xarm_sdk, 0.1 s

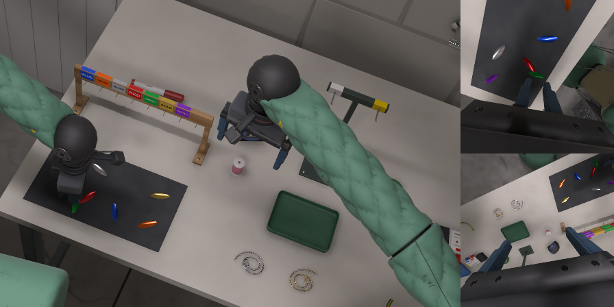R 619 -171 308, 0 0 -100, 0 100 0, 110. L 474 127 64, -1 0 -100, -93 -37 1, 24. Camera -136 -308 1444, 53 12 -84, 45 -88 16
right.set_servo_cartesian([618.5, -171.1, 308.1, -180.0, -0.1, 180.0])
right.set_gripper_position(850)
left.set_servo_cartesian([473.8, 127.3, 63.8, 179.6, 0.0, -68.1])
left.set_gripper_position(187)

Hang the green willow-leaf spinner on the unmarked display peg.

right.set_servo_cartesian([618.8, -171.2, 308.0, -180.0, -0.1, 180.0])
left.set_servo_cartesian([469.7, 126.7, 52.6, 179.6, 0.1, -44.1])
